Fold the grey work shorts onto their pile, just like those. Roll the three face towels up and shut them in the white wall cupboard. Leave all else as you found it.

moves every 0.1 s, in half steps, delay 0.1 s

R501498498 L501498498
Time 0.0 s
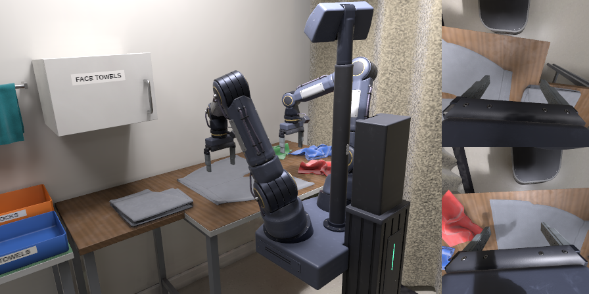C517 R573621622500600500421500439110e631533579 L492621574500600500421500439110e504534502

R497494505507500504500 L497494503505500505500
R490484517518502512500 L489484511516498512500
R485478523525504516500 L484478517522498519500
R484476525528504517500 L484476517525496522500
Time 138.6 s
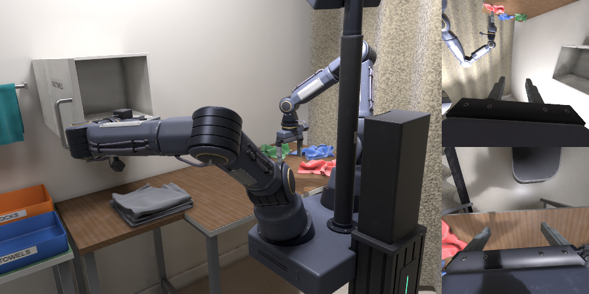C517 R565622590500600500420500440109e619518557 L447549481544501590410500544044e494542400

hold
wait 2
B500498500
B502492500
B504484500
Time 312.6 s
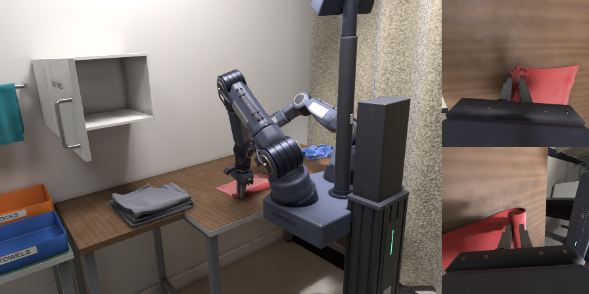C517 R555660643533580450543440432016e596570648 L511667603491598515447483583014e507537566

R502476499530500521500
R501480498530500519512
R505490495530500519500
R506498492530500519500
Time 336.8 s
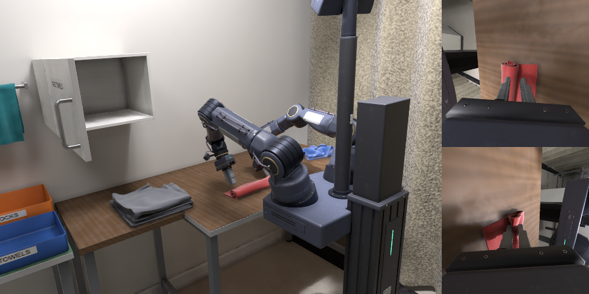C517 R555664644545563437537423449011e586587646 L503656612526590464447544572021e487560568

L504494493529500521500
R502500499 L508500490529500521500
L512500484530500521500
L515500479530500521500
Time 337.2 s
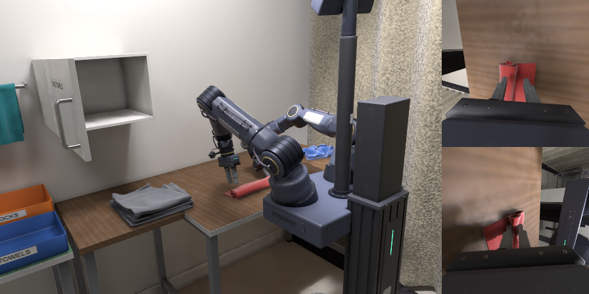C517 R555664644545563437537423449011e586587646 L505655611511598484442520579035e488548560

L518500474529500521500
L521500471529500521500
L521498471528500519500
L516496481518500512500
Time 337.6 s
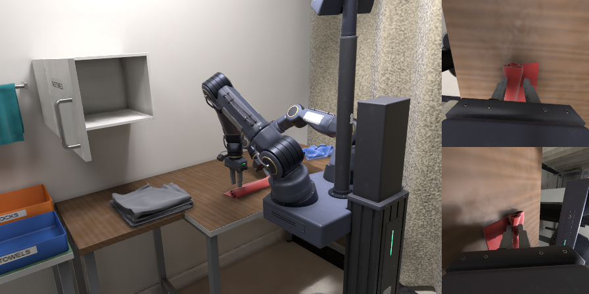C517 R555664644545563437537423449011e586587646 L508656605496600505441494580035e496536555

hold
hold
L499500498
L501502498500500500503
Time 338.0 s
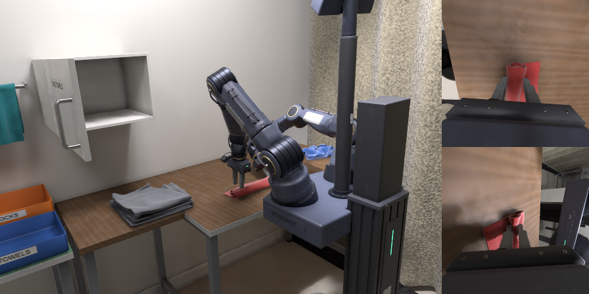C517 R555664644545563437537423449011e586587646 L509655605495600507441491580035e498534555

L505510495505502503500
L507520494508502506500
L507526494510502508500
L505528496508502506500
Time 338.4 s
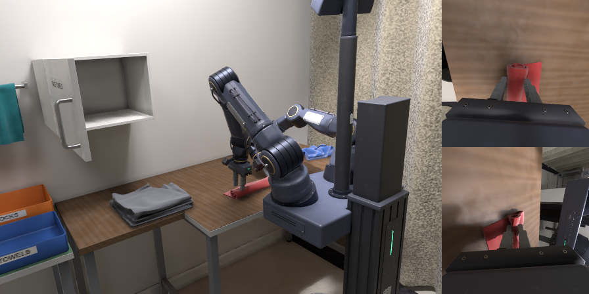C517 R555664644545563437537423449011e586587646 L510659604491599512442485580038e502534558

L503528497
L501528498
L500528500
L501526502
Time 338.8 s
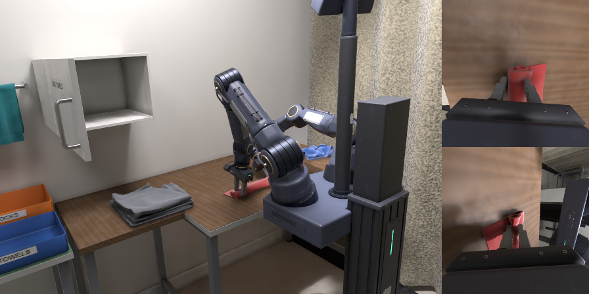C517 R555664644545563437537423449011e586587646 L510665604490599514443483580038e505536564

L500518500
L501508498500500500497
hold
L501502496500500500500
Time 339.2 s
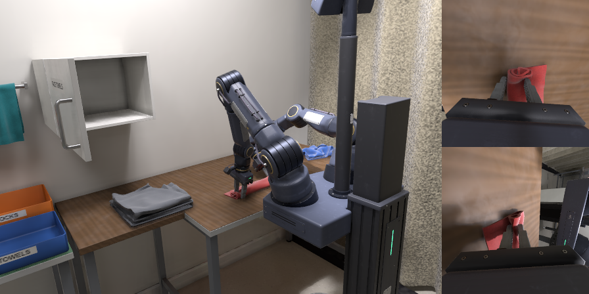C517 R555664644545563437537423449011e586587646 L510667604490598514443482580038e506537566

L501502498501500502500
hold
L503502495500500500497
L501500496502500499500
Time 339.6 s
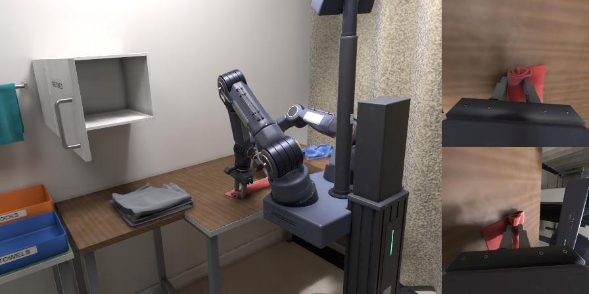C517 R555664644545563437537423449011e586587646 L510667604489598515443481580033e507537567

L501500496502500501497
L501500496
L501500496500500500497
hold
